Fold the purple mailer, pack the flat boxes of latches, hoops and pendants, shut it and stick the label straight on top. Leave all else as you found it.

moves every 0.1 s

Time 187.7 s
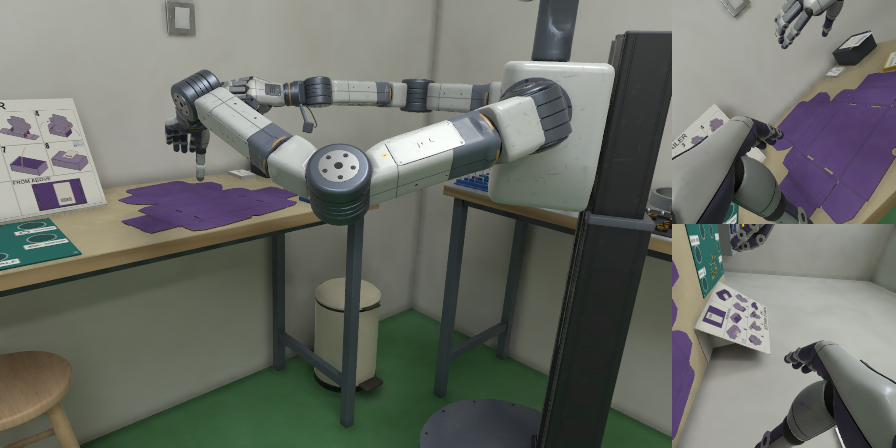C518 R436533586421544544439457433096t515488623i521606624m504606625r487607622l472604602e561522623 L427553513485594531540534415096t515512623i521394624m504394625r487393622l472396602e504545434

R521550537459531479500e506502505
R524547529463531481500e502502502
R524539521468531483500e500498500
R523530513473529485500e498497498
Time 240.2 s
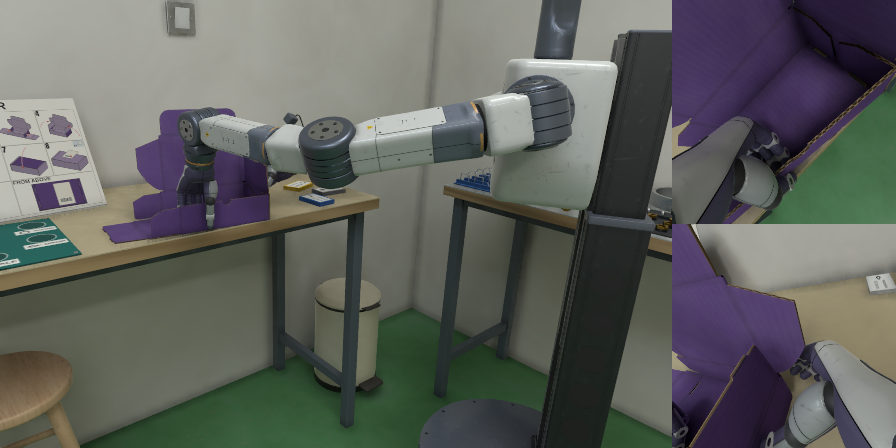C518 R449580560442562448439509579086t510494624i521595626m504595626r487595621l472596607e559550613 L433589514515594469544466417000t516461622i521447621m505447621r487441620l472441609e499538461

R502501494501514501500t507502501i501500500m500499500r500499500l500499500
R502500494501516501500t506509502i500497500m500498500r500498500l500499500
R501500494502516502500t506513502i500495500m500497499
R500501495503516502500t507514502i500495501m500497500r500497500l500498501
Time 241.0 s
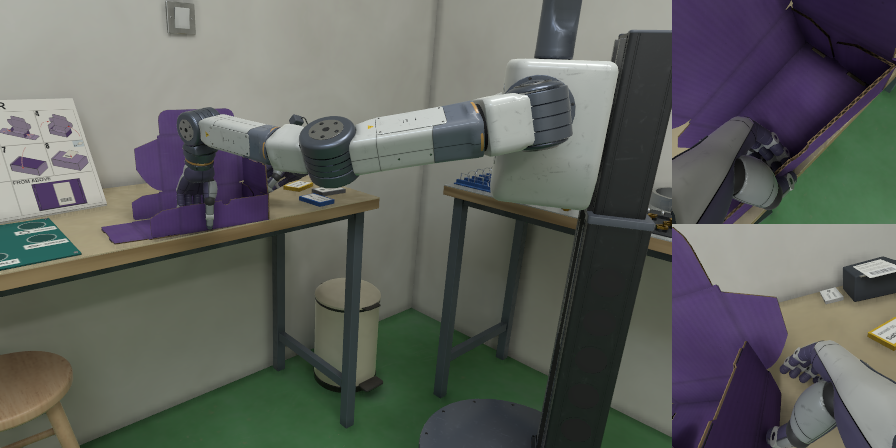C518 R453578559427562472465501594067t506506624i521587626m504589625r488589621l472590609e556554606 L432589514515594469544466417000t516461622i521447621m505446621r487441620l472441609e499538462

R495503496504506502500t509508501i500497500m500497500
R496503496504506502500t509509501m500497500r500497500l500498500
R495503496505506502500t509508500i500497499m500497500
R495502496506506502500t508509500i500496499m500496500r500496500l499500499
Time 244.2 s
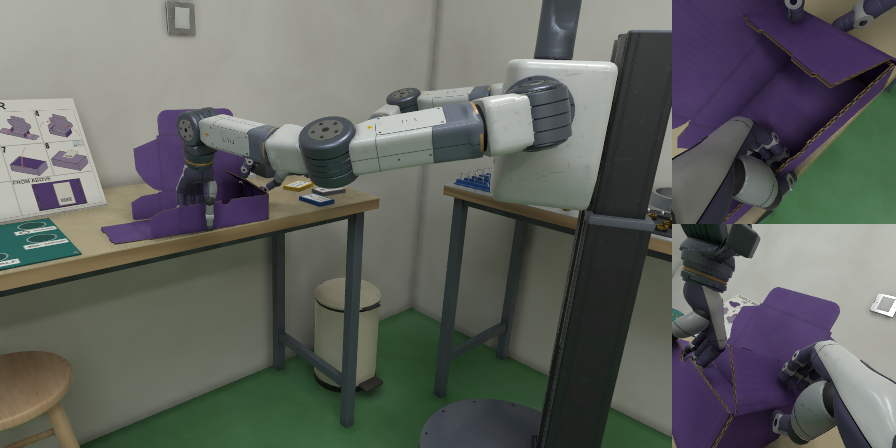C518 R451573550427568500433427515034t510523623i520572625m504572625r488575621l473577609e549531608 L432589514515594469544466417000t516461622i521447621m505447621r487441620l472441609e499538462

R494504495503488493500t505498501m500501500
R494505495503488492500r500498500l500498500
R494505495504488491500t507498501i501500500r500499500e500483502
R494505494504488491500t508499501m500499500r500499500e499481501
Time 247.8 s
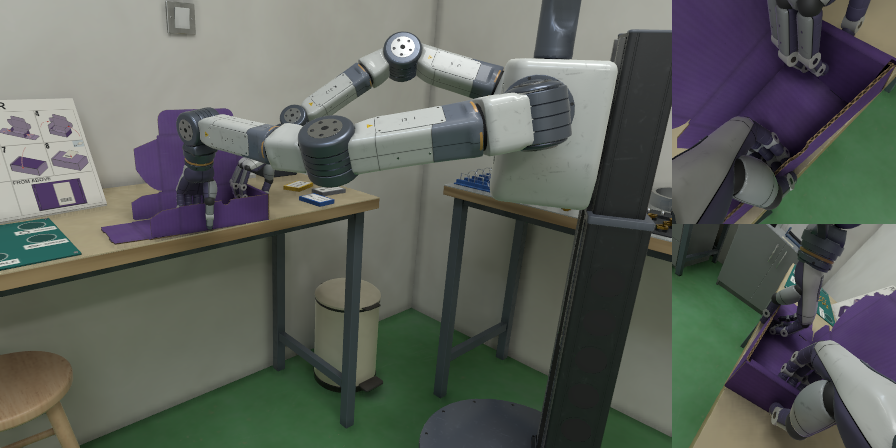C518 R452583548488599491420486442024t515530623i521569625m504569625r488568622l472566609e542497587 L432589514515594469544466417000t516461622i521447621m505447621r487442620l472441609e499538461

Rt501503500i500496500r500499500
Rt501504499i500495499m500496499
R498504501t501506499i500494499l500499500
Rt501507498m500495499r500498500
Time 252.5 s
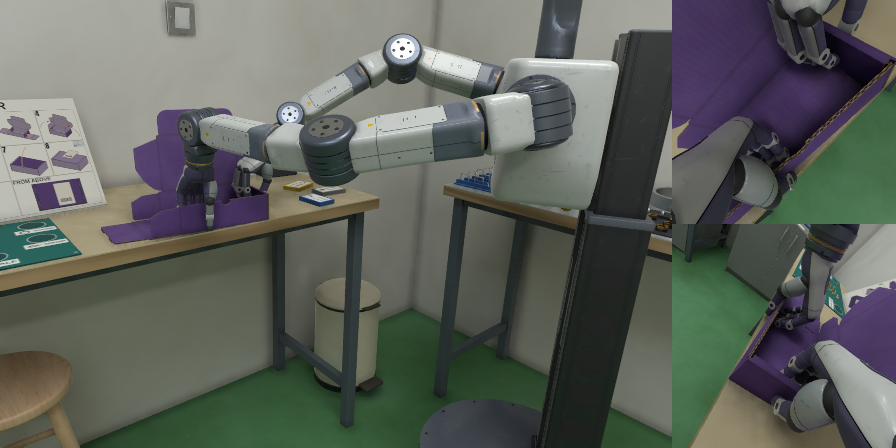C518 R453583549497600499419497442004t515538623i521557624m504558625r488562621l472558609e541499584 L432589514515594469544466417000t516461622i520447621m505447621r487441620l472441609e499538462

R498520500503500493500t502515494i499492497
R499518500502500495500
hold
hold
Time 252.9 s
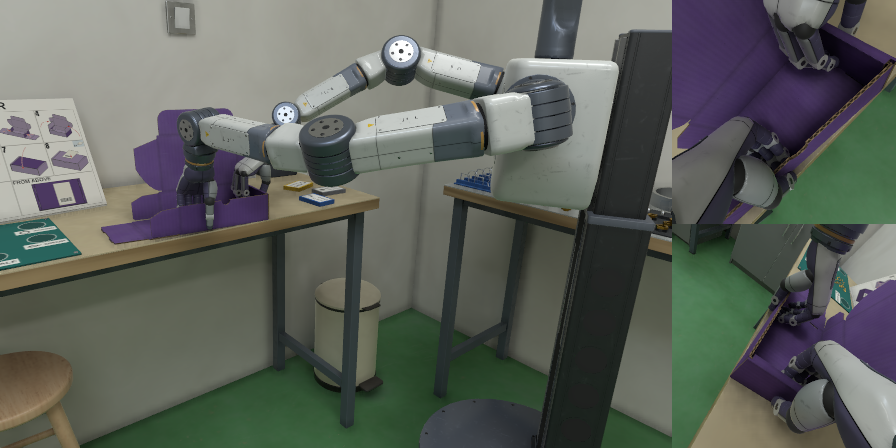C518 R453585549502600502419502442004t515538623i521557624m505558624r488561621l472558609e540500581 L432589514515594469544466417000t516461622i520447621m505447621r487441620l472441609e499538462

R500513500499499500500t501508498i500497499m500498500e501507509
R500509500497499502500t500500501i500499500m500499500e503505515
R500507501497500503500t500498500i500502500m500502500r500502500l500502500e503503515
R499504500497500503500t500497500i500504500m500504500r500505500l500505500e504502514
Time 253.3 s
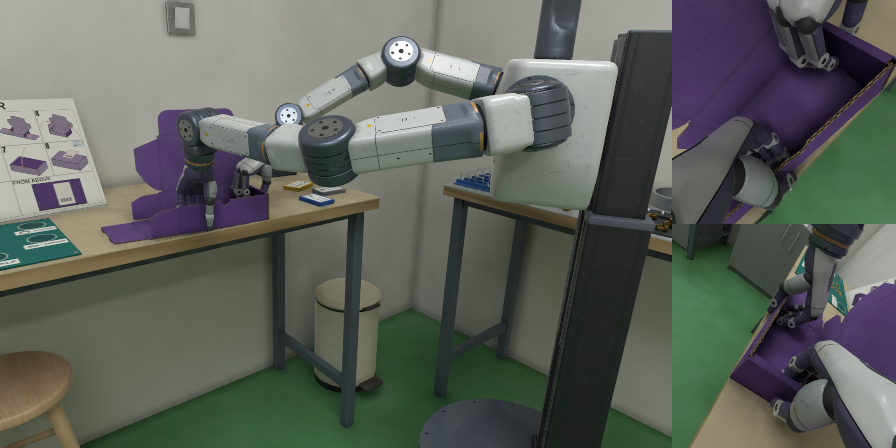C518 R453585549498600499419497441007t515536624i521558624m505558625r488561621l472558609e541500585 L432589514515594469544466417000t516461622i521447621m505447621r487442620l472441609e499538462

Rt500489500i500512500m500512500r500510500l499513500
R499500501499500500500t500497500i500503500m500503500r500500501l500505500
R499481500497500503500t500487501i500512501m500511501r500509500l500512500e508491515
R501462502494500505500t500485501i500514501m500514501r500512500l501512500e515484527
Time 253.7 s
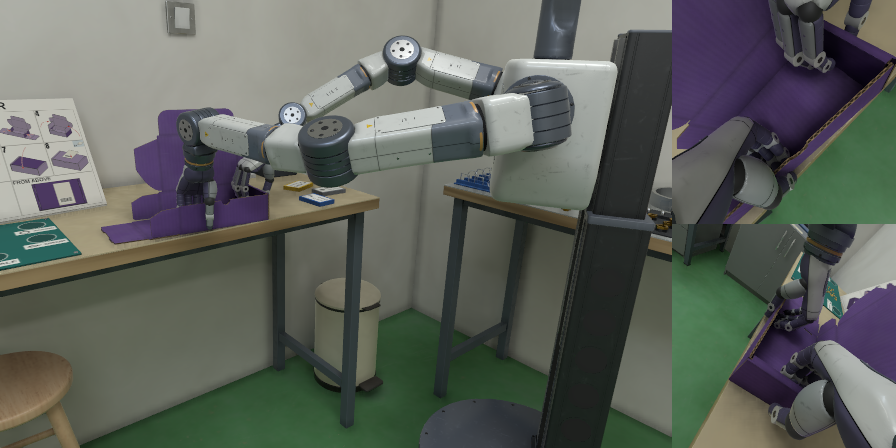C518 R453581548494600495419492442024t515528624i521567625m505567625r488568622l472569609e543499590 L432589514515594469544466417000t516461622i521447621m505447621r487442620l472441609e499538462

R512460511490499504500r499513500l501511500e523486541
R522468518486499501500l500507500
R523480521484502498500t500497500i500502500l500504500
R518490519483506497500r500501500
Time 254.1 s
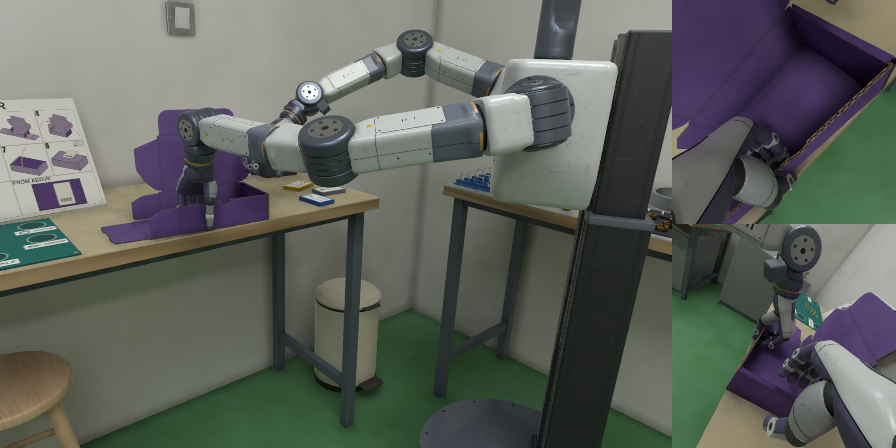C518 R460566553490598480420480444050t515515625i521580625m505580626r487580622l473581609e554495609 L432589514515594469544466417000t516461622i521447621m505447621r487442620l472441609e499538462

R512498516484509496500l500501500
R507501515485511496500
R506502513486512497500
R506503514486512497500
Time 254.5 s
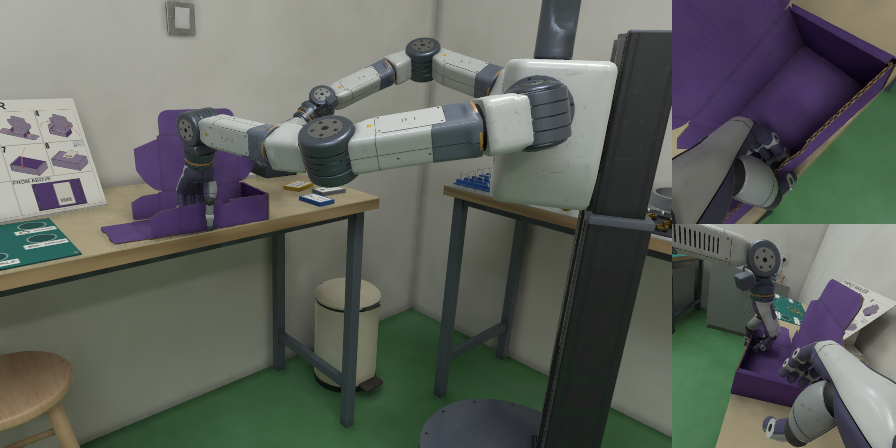C518 R467563560489590458411473464052t515514625i521580625m504580626r487581622l473583609e562498620 L432589514515594469544466417000t516461622i521447621m505447621r487442620l472441609e499538462

R506502514486512497500
R506501514486512497500
R506502513486511497500
R505502513486512497500
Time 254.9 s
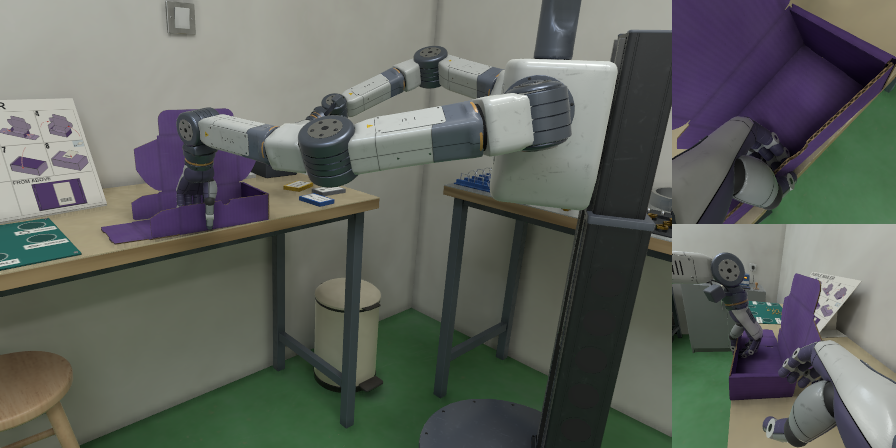C518 R470563566484580442405471486052t515514625i521580625m504580626r487581622l473583609e570504629 L432589514515594469544466417000t516461622i521447621m505447621r487442620l472441609e499538462

R503502513486512496500
R501503513487513496500
R495503512489514496500
R489503512491514494500
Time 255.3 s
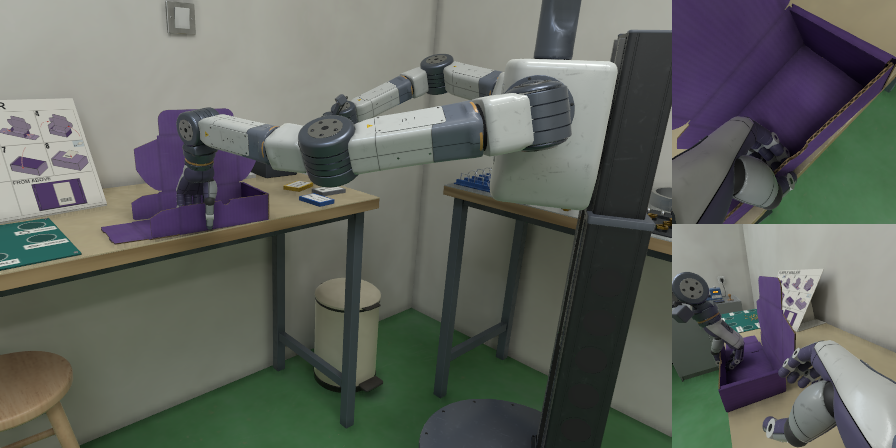C518 R471562571475569432404476511052t515514625i521580625m504580626r487581622l473583609e575508633 L432589514515594469544466417000t516461622i521447621m505447621r487442620l472441609e499538462

R483503512492515493500
R480503511493516493500
R479504511494516493500
R479504512494516493500e487488488
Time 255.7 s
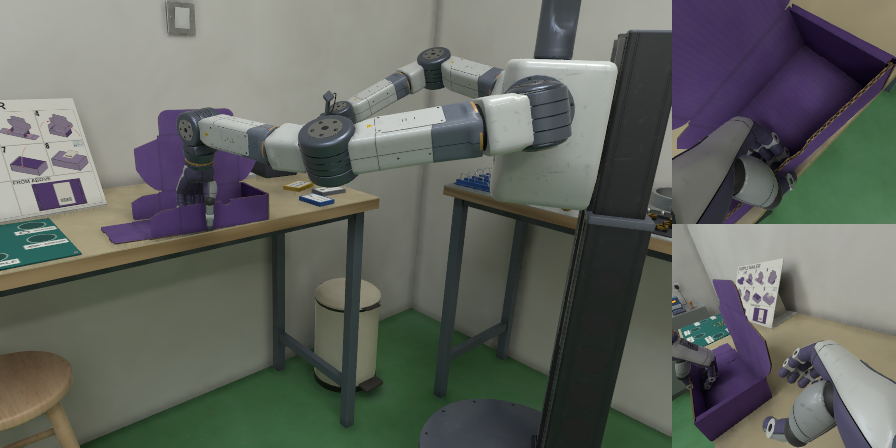C518 R465563575467564431406487532052t515514625i521580625m504580626r487581622l473583609e571503630 L432589514515594469544466417000t516461622i521447621m505447621r487442620l472441609e499538462

R479503512494516493500e486489487
R479504511494516492500e485488485
R478504510494515492500e484487482
R479504510494515492500e484488481
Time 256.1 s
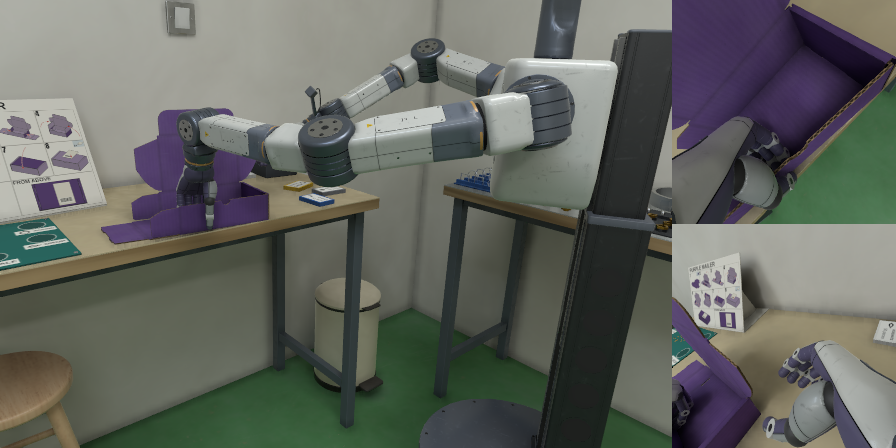C518 R457563580458562434416501554052t515514625i521580625m505580626r487581622l473583609e565498623 L432589514515594469544466417000t516461622i521447621m505447621r487442620l472441609e499538462

R479503511494516493500e484488480
R480503511495515493500e484488479
R487503507497509495500e490493487
R493503502499504498500e497497495
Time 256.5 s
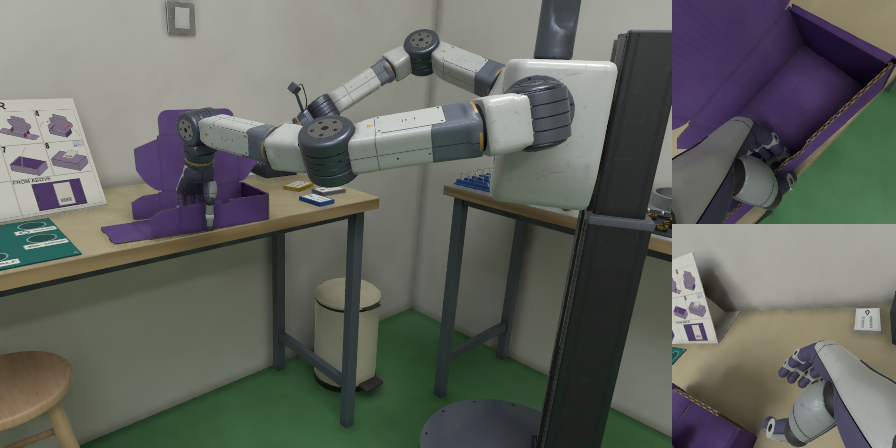C518 R449563584450561438430514570052t515514625i521580625m505580626r487581622l473583609e559493616 L432589514515594469544466417000t516461622i521447621m505447621r487442620l472441609e499538462

hold
hold
R488502494
R480502488e487505487
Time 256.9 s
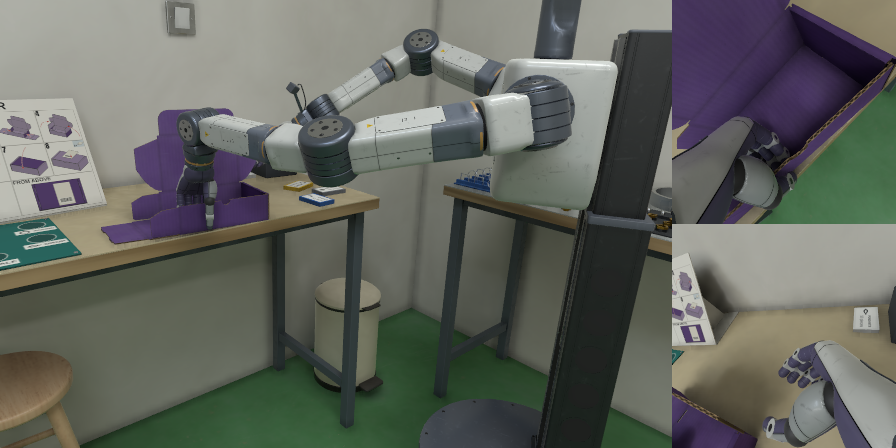C518 R447563584449561439431514571052t515514625i521580625m505580626r487581622l473583609e558493614 L432589514515594469544466417000t516461622i521447621m505447621r487442620l472441609e499538462

R480503484e488511491
R486503485500500501500
R498503485499501502500
R510504484499502502500e511525522
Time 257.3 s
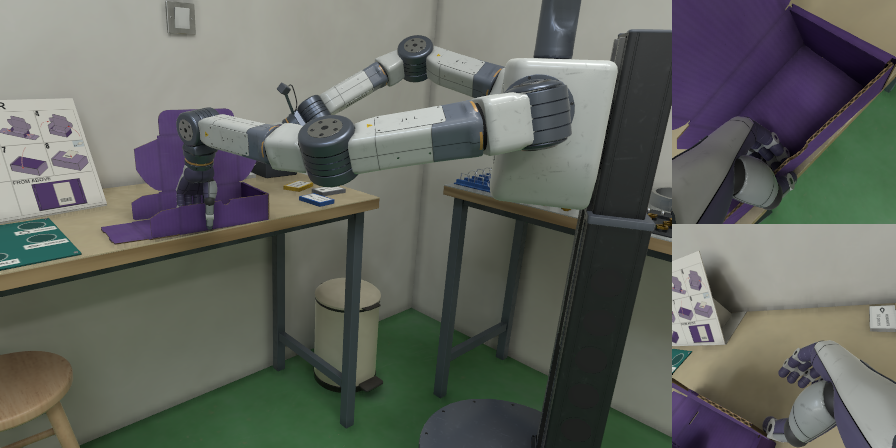C518 R443563577449560439431514571051t515514625i521580625m505580626r487581622l473583609e555499613 L432589514515594469544466417000t516461622i521447621m505447621r487442620l472441609e499538462

R513503481500504505500e512534524
R511503479502505507500t500498500e508535517
R505503475503506509500e502536508
R499502473502507510500t500496500e494537498
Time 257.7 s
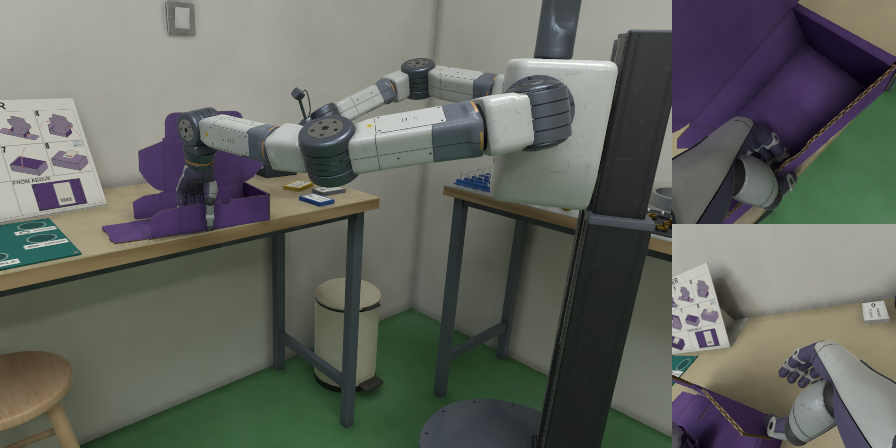C518 R449564569439556445436505577048t514517624i521580625m505580626r487581622l473583609e558513620 L433589514515594469544466417000t516461622i521448621m505447621r487442619l472441609e499538461

R491501474500506509500t501495500e491534491 Le501505501
R484500477499503507500t502498500i500499500m500499500r500497500l500497500e487529486
R479498480498501504500t503504500i500497500m500498499e488523485
R477495484498501502500t503511499i500494499m500497499r500494500l500494500e488518484
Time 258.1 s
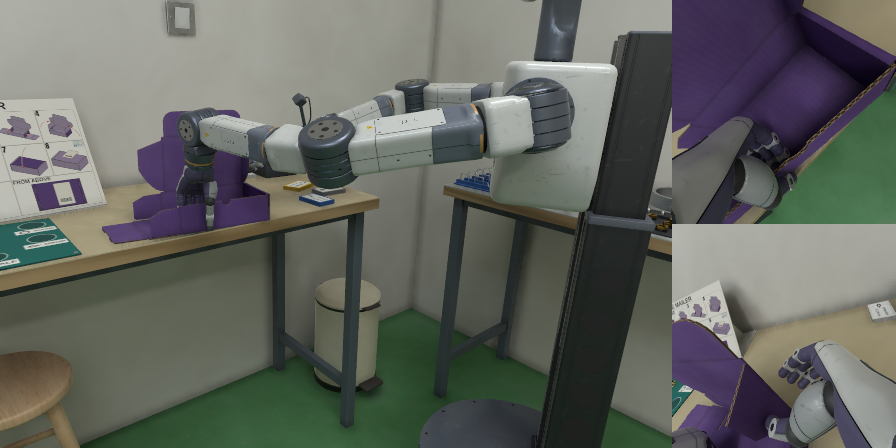C518 R445562560430549448440500580047t513517624i521579625m505579625r487579622l473581609e554525616 L433589514515594469544466417000t516461622i521448621m505447621r487442619l472441609e499538461

R476494487498500502500t504520497i500489499m500494499r500495500e488514483
R477496490t504522495i500488498m500493499r500495500l500495500e488511483
R479497494500500500500t502510498i500495499m500496499e491506486
R483501496t501504500i500495500m500495500r500494500l500494500
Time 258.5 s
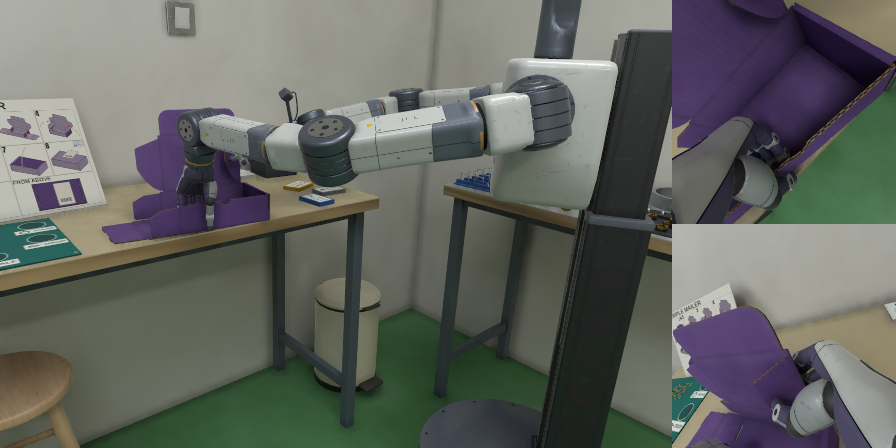C518 R436559555429547447440500580019t515536621i521568624m505572624r487573622l473575609e550529609 L433589514515594469544465417000t516461622i521448621m505447621r487442619l472441609e499538461

Rt501502500i500495499m500495500r500494500l500494500
R495504500t501505499m500495500r500495500l500495500
Ri500497500m500496500r500496500l500496500
Rt501505499i500497500r500497500
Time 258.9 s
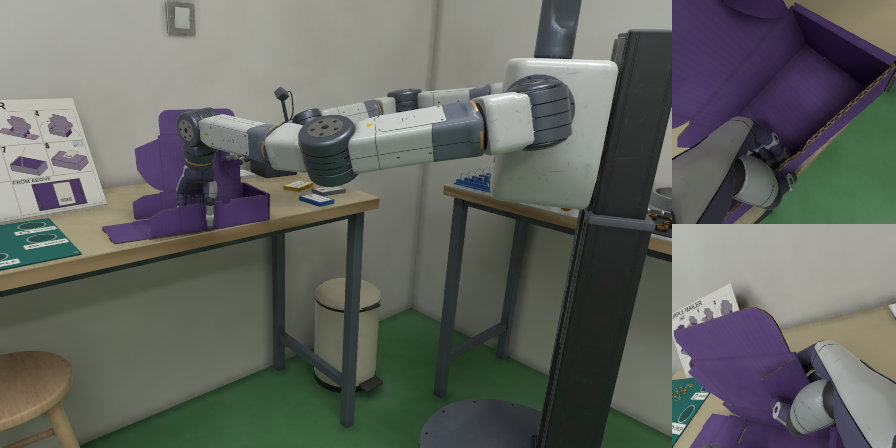C518 R435558555429547448440499580013t515537621i521565624m505567624r487566622l473568609e549530608 L433589514515594469544466417000t516461622i521448621m505447621r487442619l472441609e499538461

Ri500496500m500498500r500497500l500497500
Rt501505499i500495499m500498500r500497500
Rm500498500l500497500
R496503500t500506499i499496499m500498500r500498500
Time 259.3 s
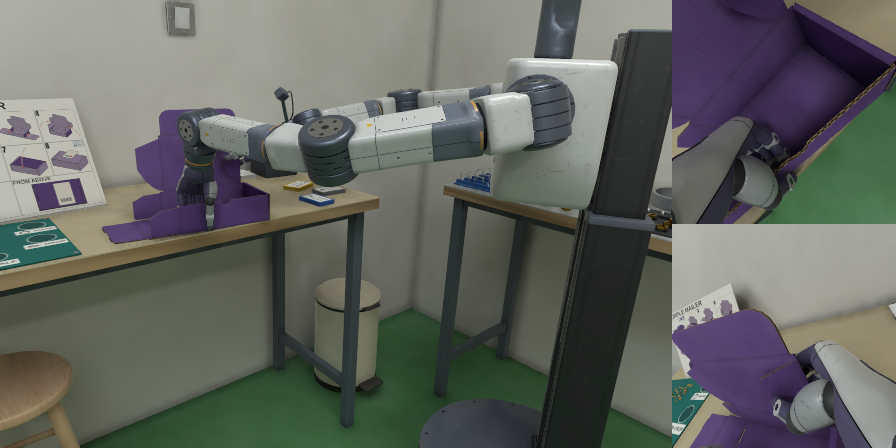C518 R435559555429547448441499580009t516539621i521563624m505564624r487562622l473565609e549530608 L433589514515594469544466417000t516461622i521448621m505447621r487442619l472441609e499538461

Rm500498500
Ri500495500m500498500r500498500l500498500
Rt501505498i500495499r500498500
Ri500494499m500498500r500498500l500498500
Rt501506498m500497500r500498500l499498500
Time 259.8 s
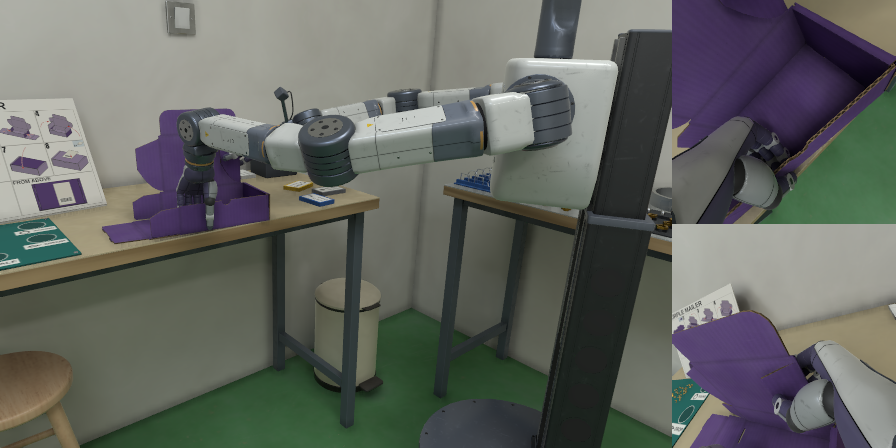C518 R434558555429547448441499580006t515540622i521561625m505561625r487560622l473561609e549530608 L433589514515594469544466417000t516461622i521448621m505447621r487442619l472441609e499538461

Rt501508497i500494498m500497499
R496504500t501512496i500493498r500497499l500499500
Rt502515494i500491497m500497498r500496499
hold
Rt502517492i499489496m500496498
Rt501516493i499490497m500497499r501498499
Rt502519492i499489496m500496499
Rt501510496i500494498m500498499r500499499
Rt500499500i501500500m500500499r499500500
R499505501t500498500i500501500m500501500r499501500l500502500
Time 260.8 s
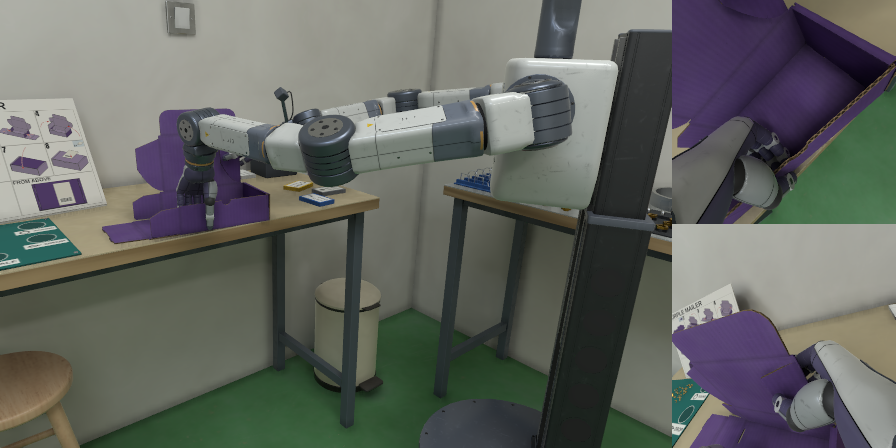C518 R434559555429547448441499580005t515541622i522561625m505561624r487560622l473560609e549530608 L433589514515594469544466417000t516461622i521448621m505447621r487442619l472441609e499538461

R506506503t500496500i500503500m500503500r500503500l500504500
R512507505t500499500i500501500m500501500r500501500l500502500
R514508507t500499500i500502500m500503500r500502500l500503500
R513509508500500499500t499486501i500512500m500510500r500516499l499514500
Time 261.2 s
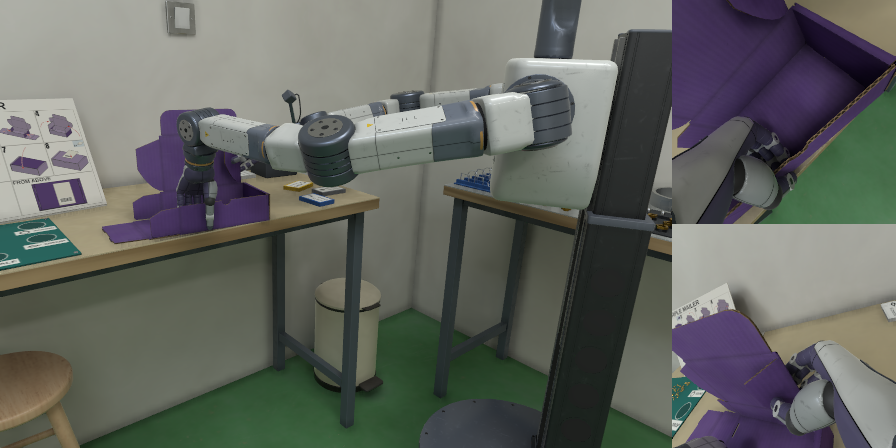C518 R440560557429547448441499580013t516536622i522565625m505564624r487563622l473564609e552531612 L433589514515594469544466417000t516461622i521448621m505447621r487442619l472441609e499538461

R511510509501500498500t499475501i499520500m500520500r500518499l500518500e509499512
R514506514501500497500t500473501i499514500m500514501r501513499l500514500e511494515
R520500522502500496500t500488501i500504500m500506501r501506500l500507500e519490523
R526497528502500497500t500499500r501501500e526489528
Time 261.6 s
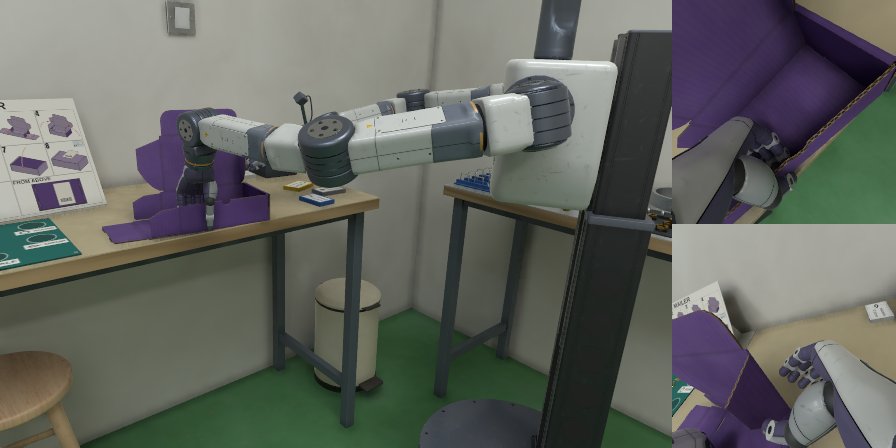C518 R448562563430550449441500581057t515510624i521581625m504581625r487580621l472582610e558530620 L433589514515594469544466417000t516461622i521448621m505447621r488442619l472441609e499538461

R529499527t500504500e530495528
R522501519e523497520
R509503509
hold
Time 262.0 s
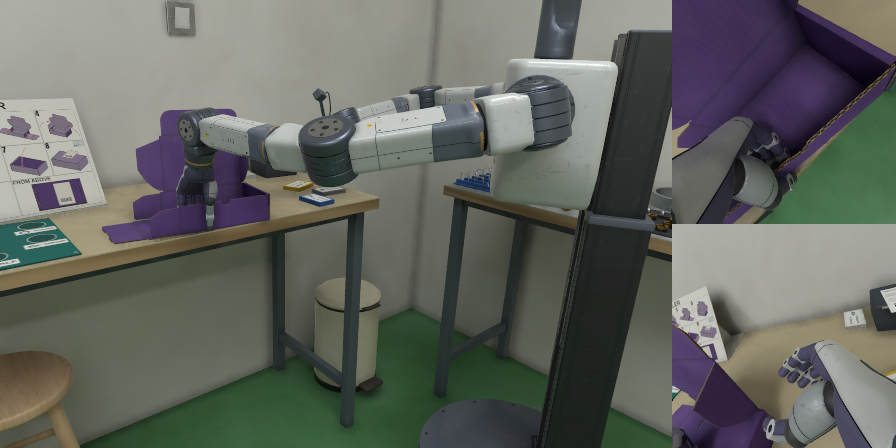C518 R458561572431551449441500581052t515514624i521580625m504581626r488581621l472583610e568528629 L433589514515594469544466417000t516461622i521448621m505447621r487442619l472441609e499538461

hold
hold
R514497501t500488500i500512500m500512500r500512500l500511498 L501515496
R531492501t500479501i500523500m500523500r500522500l500520494 L501512496
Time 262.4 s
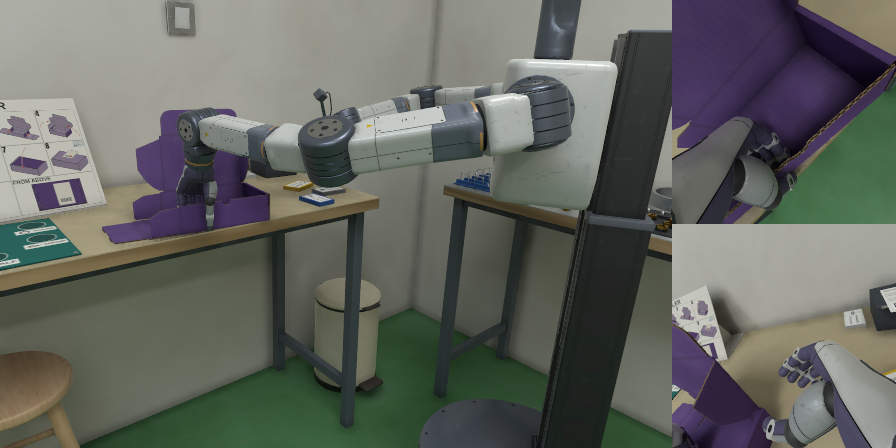C518 R461560572431552449441500580058t515511624i521583626m504584626r488584622l472587609e569528630 L433589514515594469544465417000t516461622i521448621m505447621r487442619l472441609e499538461

R539490501t501480500i500522499m500523500r500523500l500517493e526493518 L501509496
R539490500t500486498e526493516 L500506497
R539489500l499505497e526495514 L500503497
R538490501501499499500l499504498e527494514 L501501498
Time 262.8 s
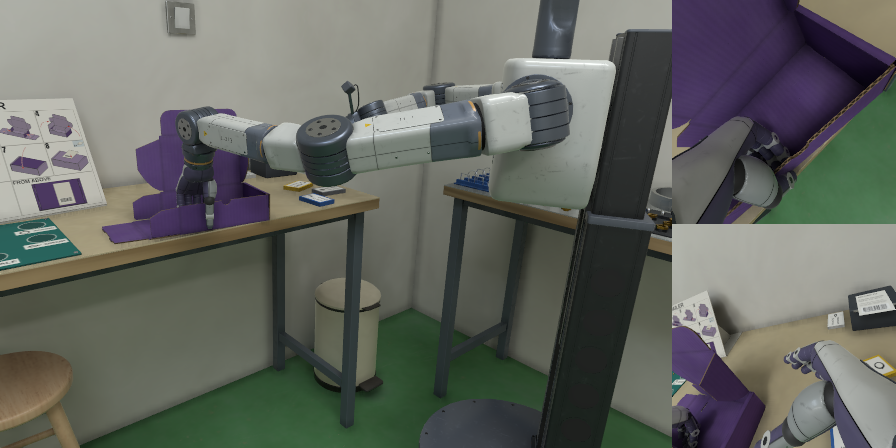C518 R478555572431552450441500581096t515489623i522605624m504606626r488606622l473601604e581525637 L433589513516593468543464417000t516460622i521446622m505445622r487441620l472441609e499537461

R522495504505493499500e523492511 L505501503499496499500
R505499508509487498500e518489508 L508501510499493499500t501480491i499510497m500503499r500501500l500503500
R497502512510485498500e515485507 L510501513500492500500
R497503513511485498500e513485505 L511501514500492500500e500504497
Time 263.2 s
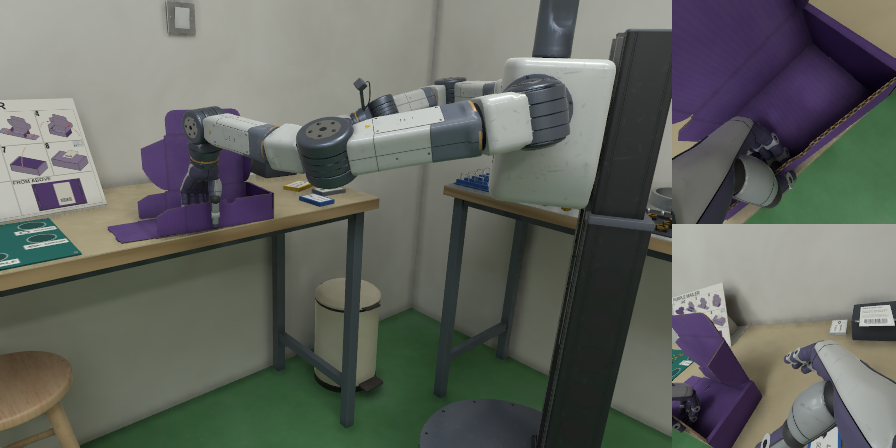C518 R484554575440559446429493570096t515488623i521605624m504607626r488607622l472604602e589521641 L436588517520593470550464421000t516460622i520447622m505446622r487441620l472443609e499538460

R497501512512485498500 L511501513499491500500e501504500
R497502511512485497500 L511501514499491500500
R497503511511485497500 L510501513500492500500
R498502511511485498500 L510501513500492499500
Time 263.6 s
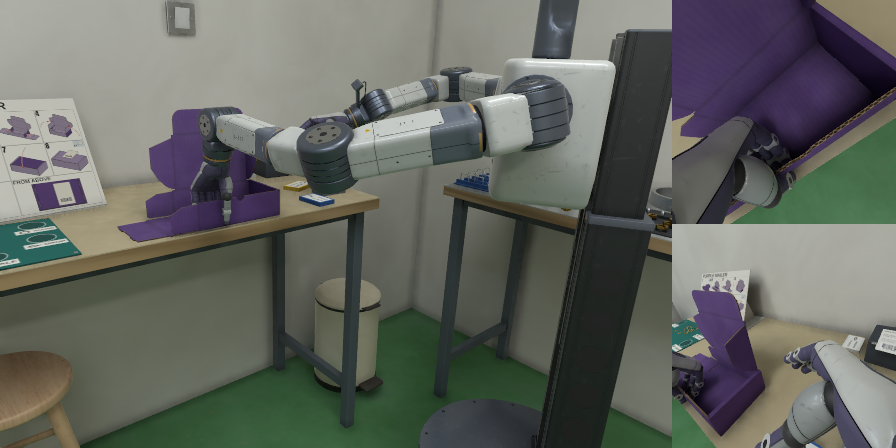C518 R483555580453569445417485553096t515488623i521605624m504607626r488607622l472604602e592513642 L440588522523593472559464428000t515460622i520447623m505446622r487442620l472444609e500540460

R498502511512485498500 L511501513499491499500
R497502510511485498500 L511501513499491500500
R497502510511485498500 L510501513500492500500
R498502510511486498500e491462487 L509501512500492500500
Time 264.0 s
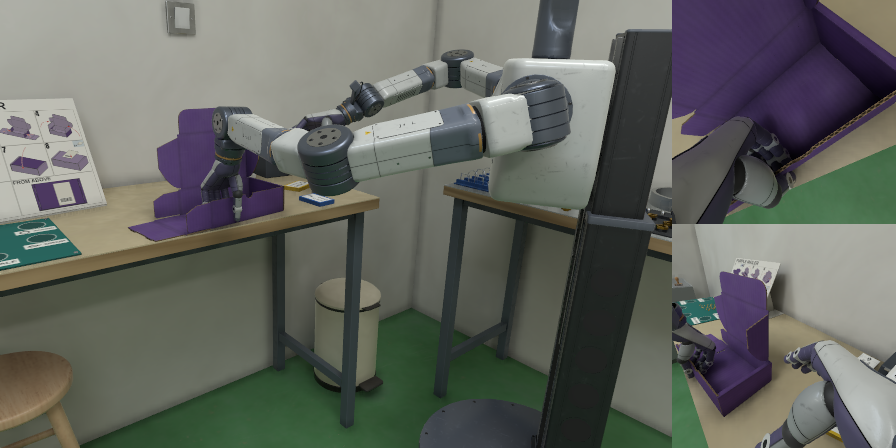C518 R482557585469580449406480527096t515488623i521605624m504607626r488607622l472604602e591501640 L445588528527593476569464437000t515460622i520447623m504445622r487442620l472444609e500541461

R498502509510488498500e491471488 L509501511499493499500
R497501509509490498500e495491495 L508501509499494499500
R498502508508490498500e497510502 L508501510499494500500
R498502508509487498500 L509501511500493500500t504480491
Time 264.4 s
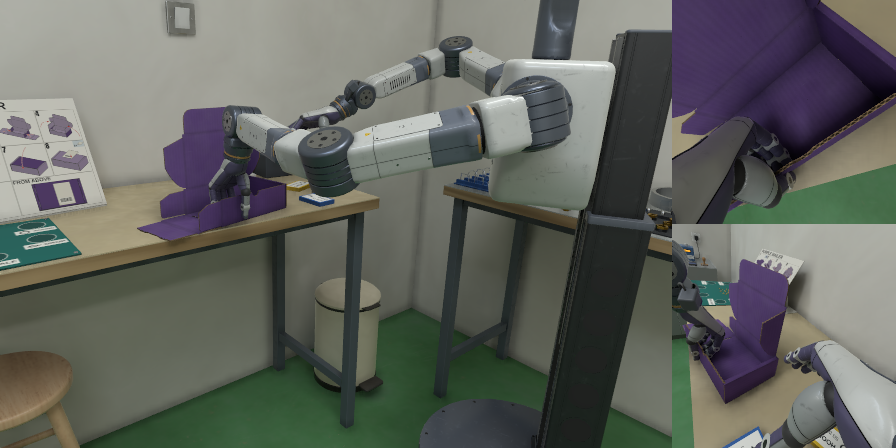C518 R481557588477587455403480510096t515488623i521605624m504607626r488607622l472604602e589496638 L448588532529593478574464444000t515460622i520447623m504445622r487442620l472444609e500542463

R498502509510485498500 L510501512500492500500
R498502510511484498500 L511501513499492499500
R498502509512485498500 L511501513499492499500
R498502509512485499500 L510501513500491500500
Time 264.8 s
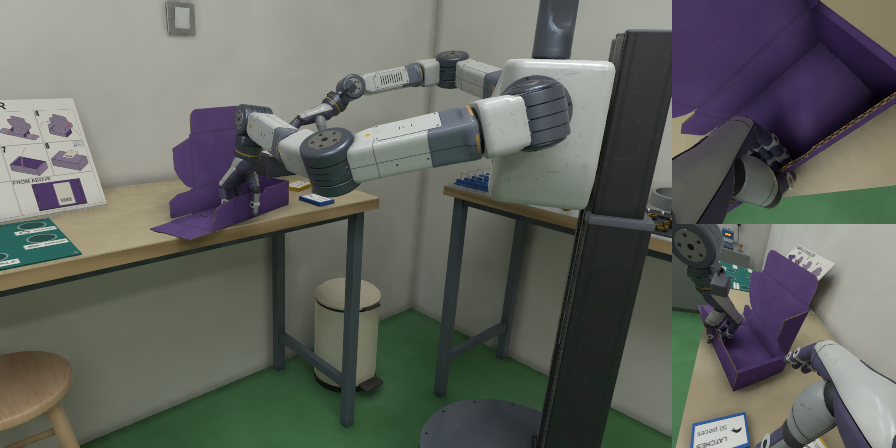C518 R481558593490594467403484483096t515488623i521605624m504607626r488607622l472604602e586504639 L453588539532593482581464454000t516460622i520447623m504445622r487442620l472444609e501543466

R498502509511485499500 L511501513500491500500
R498503510511485498500 L511501512499492499500
R497503510512485498500 L511501513499492499500
R497503509512485498500e487499493 L510501513500491500500
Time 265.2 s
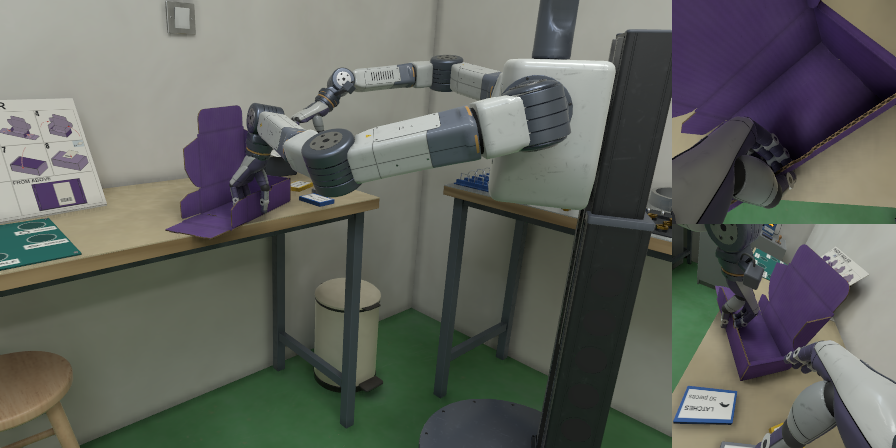C518 R480559598498598483409491459096t515488623i521605624m504607626r488607622l472604602e582507637 L458588545534593487587464465000t516460622i520447623m504445622r487442620l472444609e502544469

R498502509511485498500e486497492 L510501513500491500500e501498509
R498502509511485498500 L511501513499492499500
R498503509511486498500 L511501513499492499500
R499503507508491498500 L507501508
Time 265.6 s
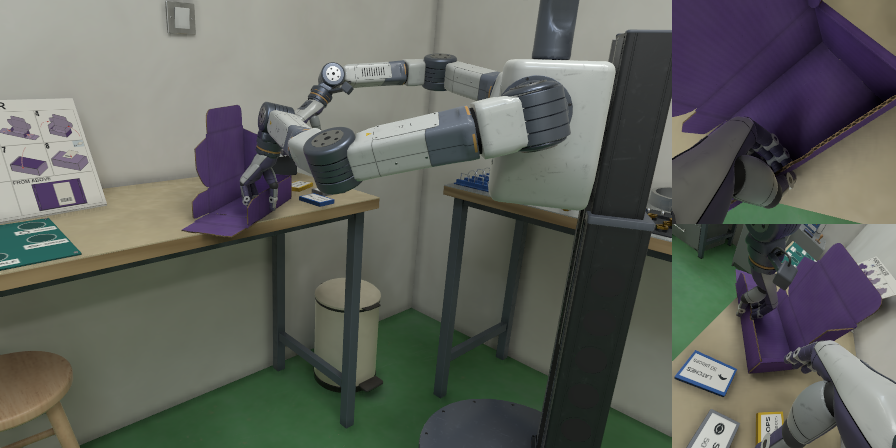C518 R480560602502600497419500441096t515488623i521605624m504607626r488607622l472604602e576506634 L462588550535593491590464476000t516460622i520447623m504445622r487442620l472444609e502543474

L503501503500498499500
hold
hold
hold
hold
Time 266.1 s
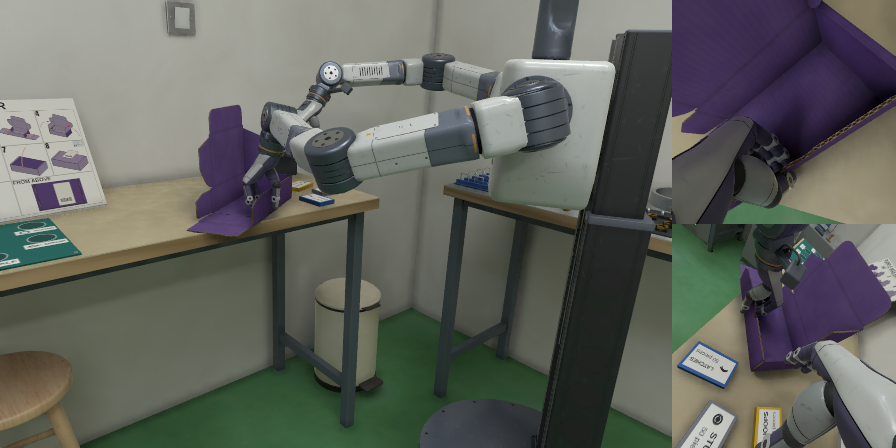C518 R480561603503600502422504437096t515488623i521605624m504607626r488607622l472604602e575506633 L463588551536593492591464479000t516460622i520447623m505445622r487442620l472444609e502544474

R500499500
R502498500
R503498500
Lt503481492i500510496m500503499
